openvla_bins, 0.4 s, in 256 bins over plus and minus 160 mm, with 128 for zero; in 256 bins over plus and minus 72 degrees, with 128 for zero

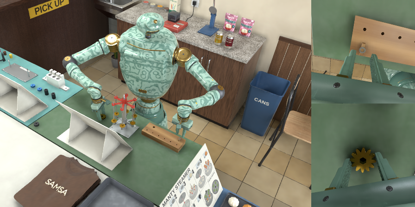R -349 79 1984, 10 79 60, -30 60 -74, 49. L 146 179 1800, -6 77 64, -84 -39 39, 30. Base. Camera 1356, 6 -77 -63

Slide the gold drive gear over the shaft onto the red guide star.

129 121 122 128 127 127 91 130 129 128 128 128 127 70 128 128 128
